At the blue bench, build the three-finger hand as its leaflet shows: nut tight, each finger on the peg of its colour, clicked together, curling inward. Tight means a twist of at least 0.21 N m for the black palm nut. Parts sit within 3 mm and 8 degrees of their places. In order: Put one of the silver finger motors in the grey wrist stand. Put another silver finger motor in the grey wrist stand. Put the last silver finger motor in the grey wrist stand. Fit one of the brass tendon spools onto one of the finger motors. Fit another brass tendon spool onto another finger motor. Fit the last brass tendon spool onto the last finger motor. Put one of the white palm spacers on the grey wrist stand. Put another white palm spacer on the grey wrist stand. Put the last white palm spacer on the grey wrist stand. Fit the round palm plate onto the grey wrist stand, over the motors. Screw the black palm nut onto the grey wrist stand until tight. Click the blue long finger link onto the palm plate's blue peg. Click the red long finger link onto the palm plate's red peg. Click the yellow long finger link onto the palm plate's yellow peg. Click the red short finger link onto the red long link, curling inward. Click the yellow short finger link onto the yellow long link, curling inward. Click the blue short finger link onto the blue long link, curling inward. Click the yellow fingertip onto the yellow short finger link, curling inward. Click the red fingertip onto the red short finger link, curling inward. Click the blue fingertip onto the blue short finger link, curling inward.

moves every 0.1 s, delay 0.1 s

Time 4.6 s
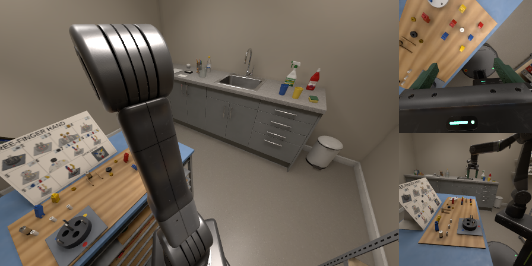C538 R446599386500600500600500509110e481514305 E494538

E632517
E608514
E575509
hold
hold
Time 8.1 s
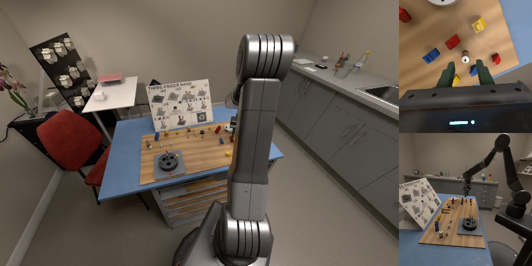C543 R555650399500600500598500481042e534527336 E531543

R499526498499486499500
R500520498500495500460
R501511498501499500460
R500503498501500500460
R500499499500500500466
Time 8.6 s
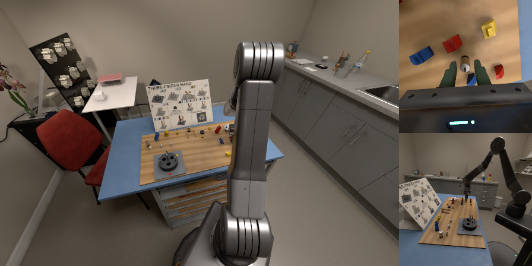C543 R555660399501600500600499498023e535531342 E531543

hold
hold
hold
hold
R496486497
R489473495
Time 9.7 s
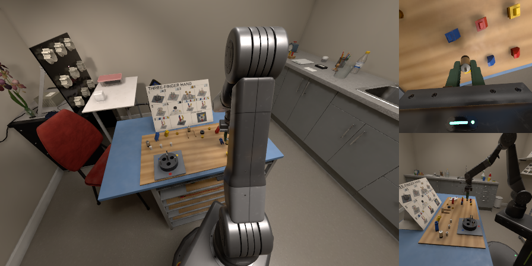C543 R537647392501600500600499500019e527523330 E531543

R452488479500497501500
R451488479500497500500
R451488479499497500500
R451488480499497501500
R452488479500497501500
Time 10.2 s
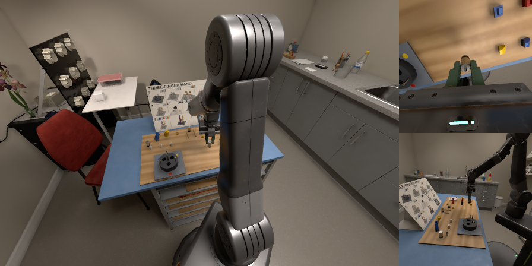C543 R511641381501600499600499505019e518518317 E531543

R452488479
R452488479500498500500
R452488480499497500500
R451488480499497501500
R451488480500497501500
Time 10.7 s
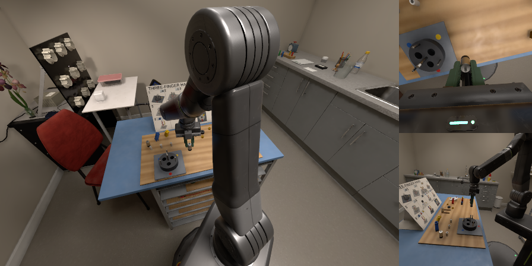C543 R485635370502600500600498509019e511515307 E531543

R452490480500498501500
R454497481499498501500
R459508483499498501500
R475524489500498500500
R492537496
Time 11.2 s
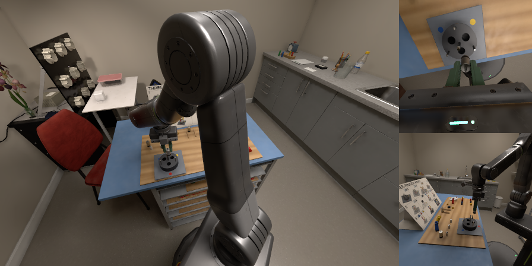C543 R461635360501600499599499513019e503516303 E531543

R501534500500499501500
R502523500
R501511499
hold
R501500500
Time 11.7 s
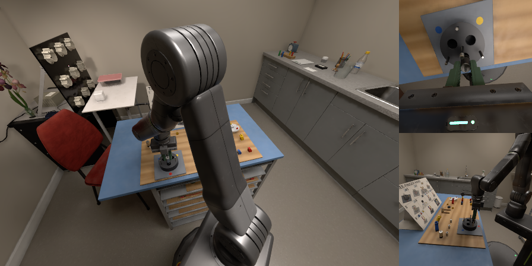C543 R461648360501600499599499515019e495520309 E531543

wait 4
R501500501
hold
R501499500
hold
hold
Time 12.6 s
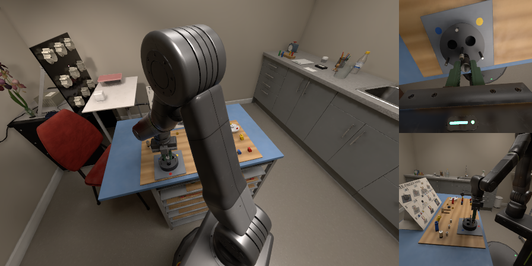C543 R461648360501600499599499515019e495521309 E531543

R500501499
R500503498500500499500
R499504498
R500504499
R501504500
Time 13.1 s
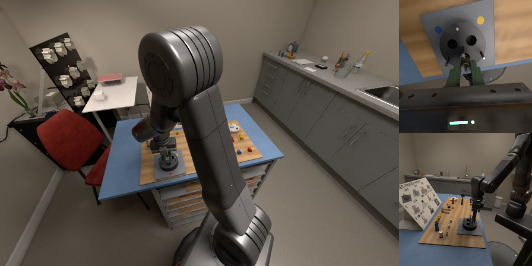C543 R460649360502600499599498515019e494521309 E531543

R501505500
R501505499
R501504499
R501504499
R501505499
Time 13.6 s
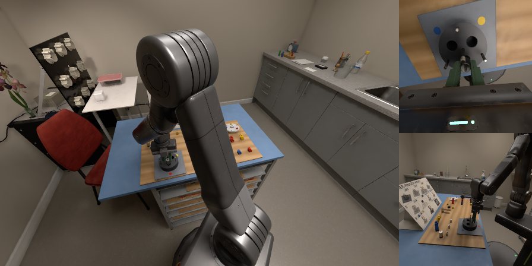C543 R460652360502600500599498515019e492522311 E531543

R501505499
R501505499
R501505499
R501504499
R501504499
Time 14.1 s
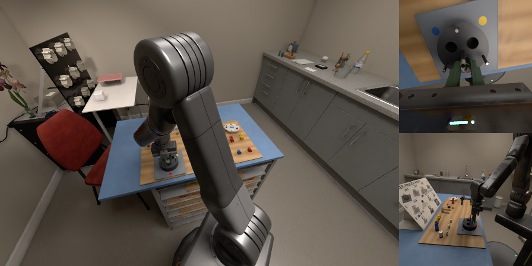C543 R460655360502600500599498515019e491523312 E531543

R501504499
R501505499
R501505499
R501504499
hold
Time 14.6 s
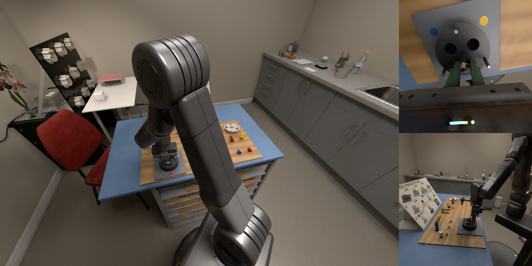C543 R460658360502600500599498515019e489524313 E531543

hold
R501500499
R501500499499500500510
R501500499500500500507
hold
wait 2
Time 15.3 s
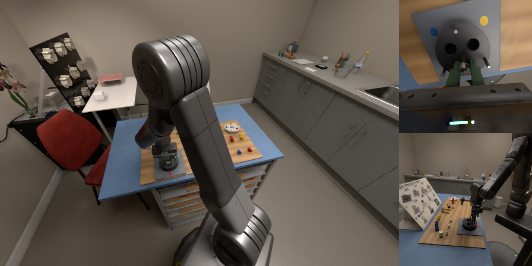C543 R460658360502600500599498514019e489525313 E531543

hold
R500497500
R500484500
R501469501500500500516
R503457503
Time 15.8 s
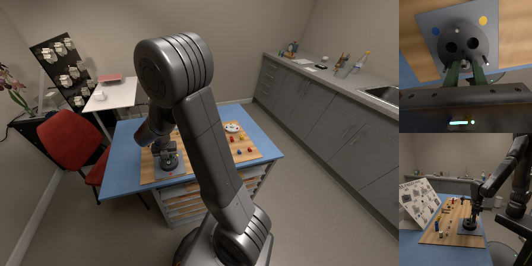C543 R460653360502600500599498514026e491523312 E531543

R504454510499499500500
R508469527
R514489544500498500500
R516504553500497500500
R517508554500497500500
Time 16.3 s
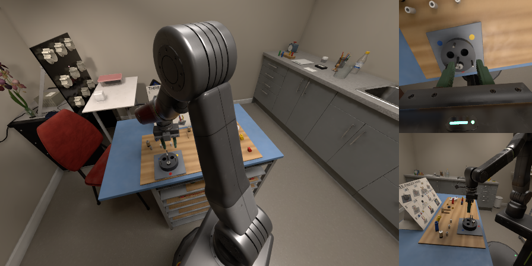C543 R464638374501600499599499517042e499520311 E531543

R517510553500497500500
R517510552501496500500
R517510552501496501500
R516510552501496501500
R516510553501496500500
